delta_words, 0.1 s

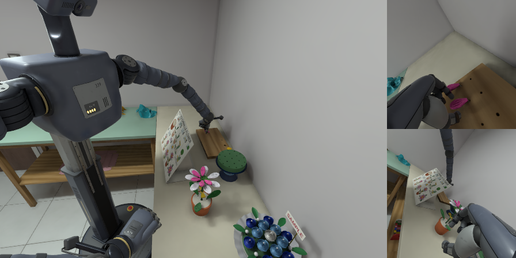R -119 551 295, 16 91 39, 35 -42 84, 18, tips 15 24 124, 15 70 125, 6 44 74, -10 40 66, -22 39 59. L 134 749 1172, 3 100 6, 18 6 -98, 16, tips 15 -25 124, 15 -69 126, 6 -44 74, -10 -40 66, -21 -39 59. Base. Camera 802, 2 53 85, 100 -5 0

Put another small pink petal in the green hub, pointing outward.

R right 0 close 1t500500500i500500500m500500500r500500499l500500500 L right 0 close 9t500495500i500507500r500500500l500500500 B500500500
